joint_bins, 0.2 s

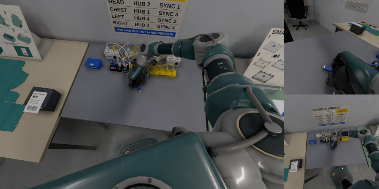R joints 67 33 -105 63 132 -68 -78, 456 -110 7, -41 -5 -91, -13 99 1, 11, tips 17 28 106, 18 65 108, 6 43 74, -10 40 66, -21 39 60. Torso joints 778. Base. Head -18 65. Camera 111 -23 676, 39 -13 -91, -31 -95 0

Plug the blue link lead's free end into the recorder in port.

125 126 129 124 128 128 126 29 128 128 128 128 128 128 128 128 128 128 128 128 128 128 128 128 128 128 128 128 128
